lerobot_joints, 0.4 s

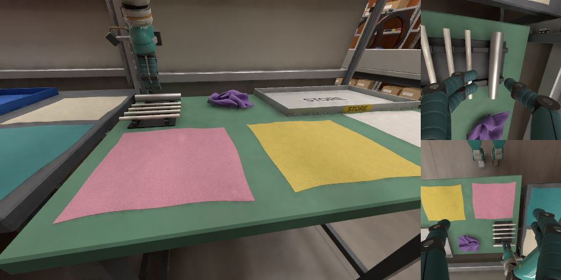R joints 122 35 -53 86 113 -115 -3, 377 11 362, -1 0 -100, 0 100 0, 126, tips 0 -75 146, 12 74 147, -12 74 147. L joints 99 25 -70 42 -106 74 38, 707 83 89, 34 0 -94, 94 0 34, 42, tips 0 30 145, 12 -29 146, -12 -29 146. Torso joints 466. Base. Head -9 31. Camera 196 -13 177, 84 -13 -52, -15 -99 0
{"right_j1.pos": 121.8, "right_j2.pos": 35.1, "right_j3.pos": -53.5, "right_j4.pos": 86.1, "right_j5.pos": 113.3, "right_j6.pos": -114.7, "right_j7.pos": -2.7, "right_grip.pos": 100, "right_thumb_x.pos": 0.0, "right_thumb_y.pos": -74.9, "right_thumb_z.pos": 145.6, "right_index_x.pos": 11.5, "right_index_y.pos": 73.6, "right_index_z.pos": 146.7, "right_middle_x.pos": -11.5, "right_middle_y.pos": 73.6, "right_middle_z.pos": 146.7, "left_j1.pos": 98.6, "left_j2.pos": 25.3, "left_j3.pos": -69.7, "left_j4.pos": 41.6, "left_j5.pos": -105.7, "left_j6.pos": 74.1, "left_j7.pos": 37.9, "left_grip.pos": 33, "left_thumb_x.pos": 0.0, "left_thumb_y.pos": 30.0, "left_thumb_z.pos": 145.3, "left_index_x.pos": 11.5, "left_index_y.pos": -28.8, "left_index_z.pos": 146.3, "left_middle_x.pos": -11.5, "left_middle_y.pos": -28.8, "left_middle_z.pos": 146.3, "t1.pos": 465.8, "forward.pos": 0.0, "left.pos": 0.0, "turn_left.pos": 0.0, "pan.pos": -8.5, "tilt.pos": 31.4}

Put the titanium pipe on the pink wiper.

{"right_j1.pos": 130.5, "right_j2.pos": 37.2, "right_j3.pos": -52.6, "right_j4.pos": 89.3, "right_j5.pos": 116.2, "right_j6.pos": -115.6, "right_j7.pos": 2.2, "right_grip.pos": 100, "right_thumb_x.pos": 0.0, "right_thumb_y.pos": -74.9, "right_thumb_z.pos": 145.6, "right_index_x.pos": 11.5, "right_index_y.pos": 73.6, "right_index_z.pos": 146.8, "right_middle_x.pos": -11.5, "right_middle_y.pos": 73.6, "right_middle_z.pos": 146.8, "left_j1.pos": 107.4, "left_j2.pos": 34.0, "left_j3.pos": -67.3, "left_j4.pos": 55.1, "left_j5.pos": -106.5, "left_j6.pos": 80.9, "left_j7.pos": 44.4, "left_grip.pos": 33, "left_thumb_x.pos": 0.0, "left_thumb_y.pos": 30.0, "left_thumb_z.pos": 145.4, "left_index_x.pos": 11.5, "left_index_y.pos": -29.3, "left_index_z.pos": 146.3, "left_middle_x.pos": -11.5, "left_middle_y.pos": -29.3, "left_middle_z.pos": 146.3, "t1.pos": 427.4, "forward.pos": -0.2, "left.pos": -0.1, "turn_left.pos": 0.0, "pan.pos": -8.5, "tilt.pos": 31.4}
